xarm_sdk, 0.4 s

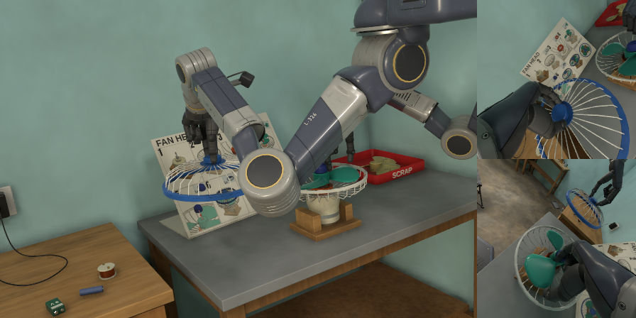R 436 56 172, 0 0 -100, -8 100 0, 43, tips 15 4 124, 16 80 126, 7 43 74, -10 40 66, -21 39 59. L 442 411 271, 0 0 -100, -94 34 0, 33, tips 16 -22 124, 24 -71 126, 6 -71 125, -10 -43 56, -22 -42 51. Base. Camera -560 848 541, 86 -43 -25, -47 -87 -12
right.set_servo_cartesian([436.4, 55.8, 172.4, 179.9, 0.2, -175.7])
right.set_gripper_position(377)
right.move_thumb(14.7, 4.3, 124.4)
right.move_index(16.5, 80.3, 126.0)
right.move_middle(6.5, 43.3, 74.5)
right.move_ring(-9.9, 40.2, 65.9)
right.move_little(-21.2, 38.6, 59.2)
left.set_servo_cartesian([442.3, 410.5, 270.6, -179.9, 0.1, -109.7])
left.set_gripper_position(296)
left.move_thumb(15.6, -22.5, 124.4)
left.move_index(23.8, -70.6, 125.7)
left.move_middle(6.4, -71.3, 125.3)
left.move_ring(-9.9, -43.0, 55.6)
left.move_little(-21.6, -41.7, 51.2)
base.move(0.0, 0.0, 0.0)

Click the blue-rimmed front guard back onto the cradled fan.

right.set_servo_cartesian([430.1, 78.8, 172.1, 179.9, 0.0, -174.8])
right.set_gripper_position(442)
right.move_thumb(14.7, 4.1, 124.8)
right.move_index(15.9, 95.8, 124.9)
right.move_middle(6.5, 43.4, 73.7)
right.move_ring(-10.0, 40.2, 66.1)
right.move_little(-20.8, 38.8, 58.8)
left.set_servo_cartesian([442.2, 410.2, 271.2, -180.0, 0.1, -109.7])
left.set_gripper_position(164)
left.move_thumb(18.8, -60.4, 109.4)
left.move_index(20.9, -49.6, 119.5)
left.move_middle(6.5, -52.3, 117.4)
left.move_ring(-10.1, -42.8, 55.5)
left.move_little(-21.3, -41.6, 51.3)
